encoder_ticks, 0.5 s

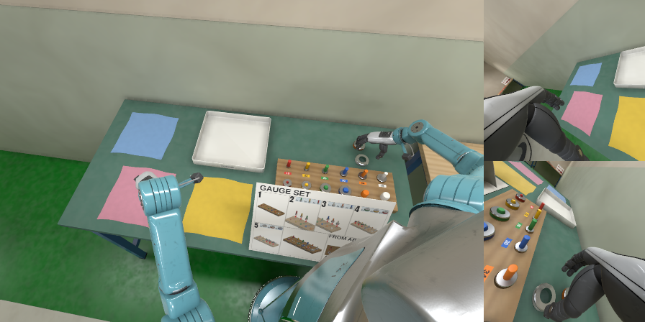R joints -38 52 29 66 108 -44 -70, 209 -643 925, 0 0 -100, 100 10 0, 69, tips 15 5 124, 21 89 126, 4 89 125. L joints 50 1 -29 91 7 -101 29, 559 83 1191, 0 0 -100, -100 0 0, 96, tips 15 12 123, 21 -106 124, 4 -106 125. Torso joints 498. Base. Camera 201 138 1834, 35 -38 -86, -75 -66 -2
1616,2642,2377,2799,3276,1543,1248,69,15,5,124,21,89,126,4,89,125,2622,2060,1721,3080,2125,902,2382,96,15,12,123,21,-106,124,4,-106,125,498,0,0,2048

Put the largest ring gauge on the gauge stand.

1780,2595,2304,2626,3270,1520,1117,70,15,4,124,21,89,126,4,89,125,2622,2060,1721,3079,2125,902,2382,96,15,12,123,21,-106,124,4,-106,125,498,0,0,2048
